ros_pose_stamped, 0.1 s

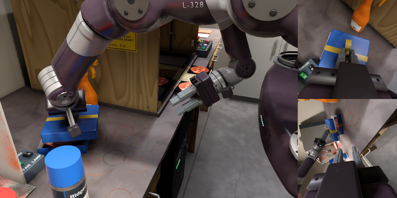R 364 -124 127, 73 48 -50, -41 -28 -87, 30. L 645 19 121, 38 -55 -74, -82 -57 0, 17. Camera 216 514 501, 31 -82 -47, -93 -36 1
right_pose: {position: {x: 0.3635, y: -0.1243, z: 0.1272}, orientation: {x: -0.763, y: 0.406, z: -0.241, w: 0.440}}
right_gripper: {position: 0.0303}
left_pose: {position: {x: 0.6452, y: 0.0190, z: 0.1209}, orientation: {x: 0.827, y: -0.431, z: 0.319, w: 0.167}}
left_gripper: {position: 0.0170}

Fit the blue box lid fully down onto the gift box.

right_pose: {position: {x: 0.3639, y: -0.1242, z: 0.1270}, orientation: {x: -0.763, y: 0.406, z: -0.241, w: 0.441}}
left_pose: {position: {x: 0.6856, y: 0.0240, z: 0.1224}, orientation: {x: 0.822, y: -0.438, z: 0.323, w: 0.169}}
left_gripper: {position: 0.0083}
